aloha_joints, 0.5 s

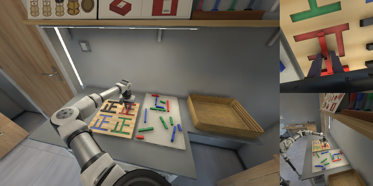R joints -58 93 96 91 87 83 155, 782 127 31, 1 0 -100, 12 99 0, 24. Torso joints 615. Base. Head 3 38. Camera 256 4 600, 79 4 -62, 5 -100 0
[-1.020, 1.626, 1.681, 1.589, 1.521, 1.453, 2.697, 0.22, 0.615, 0.000, 0.000, 0.000, 0.052, 0.664]

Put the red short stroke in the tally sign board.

[-1.062, 1.670, 1.650, 1.689, 1.487, 1.474, 2.486, 0.22, 0.615, 0.000, 0.000, 0.000, 0.052, 0.664]
